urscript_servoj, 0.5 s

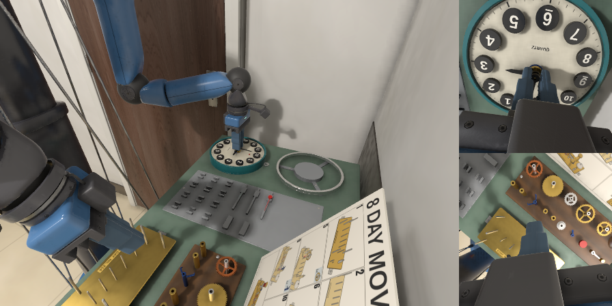R joints 21 -20 140 25 -105 -53, 345 -219 189, 34 31 -89, 67 -74 0, 0. L joints 14 -9 110 0 -101 156, 368 287 52, 0 0 -100, 17 98 0, 11. Torso joints 792. Base. Camera 544 -371 477, -25 79 -56, 96 29 -2
servoj([0.3604, -0.3550, 2.4430, 0.4328, -1.8333, -0.9276]) # right
rq_move(255) # right
servoj([0.2426, -0.1617, 1.9216, 0.0007, -1.7625, 2.7235]) # left
rq_move(224) # left
set_torso([0.792])
set_base([0.000, 0.000, 0.0000])

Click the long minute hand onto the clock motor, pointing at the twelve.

servoj([0.3554, -0.3519, 2.4407, 0.4308, -1.8332, -0.9231]) # right
servoj([0.2438, -0.1614, 1.8979, 0.0010, -1.7368, 2.7225]) # left
rq_move(254) # left
set_base([0.000, 0.000, -0.0001])
